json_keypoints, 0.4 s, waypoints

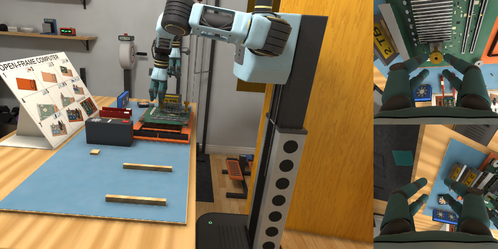R 399 -322 168, 0 1 -100, -34 94 1, 30, tips 19 -23 131, 19 23 131, -19 23 131, -19 -23 131. L 439 -70 102, 8 -1 -100, 13 99 0, 27, tips 18 22 131, 19 -22 131, -19 -22 131, -19 22 131. Base. Camera 289 1030 396, 1 -94 -35, -100 -4 6
{"right": {"points": [399.1, -323.2, 288.1, 407.6, -346.1, 168.0, 390.5, -298.7, 168.3], "thumb": [18.9, -23.3, 131.3], "index": [18.6, 23.3, 131.3], "middle": [-18.6, 23.3, 131.0], "ring": [-18.6, -23.3, 131.0]}, "left": {"points": [428.9, -68.4, 222.0, 441.9, -46.4, 102.4, 435.9, -93.0, 102.4], "thumb": [18.2, 21.7, 131.0], "index": [18.6, -21.6, 131.3], "middle": [-18.6, -21.6, 131.1], "ring": [-18.6, 21.6, 131.2]}, "base": [0.0, 0.0, 0.000]}

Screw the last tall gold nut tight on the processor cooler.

{"right": {"points": [399.1, -323.1, 288.3, 407.5, -346.1, 168.1, 390.5, -298.7, 168.4], "thumb": [18.9, -23.4, 131.3], "index": [18.6, 23.2, 130.7], "middle": [-18.6, 23.2, 130.7], "ring": [-18.6, -23.1, 131.1]}, "left": {"points": [425.8, -60.8, 222.4, 411.3, -39.3, 102.9, 450.6, -65.1, 102.7], "index": [18.6, -22.0, 131.2], "middle": [-18.6, -21.7, 131.1], "ring": [-18.6, 21.6, 130.8]}}
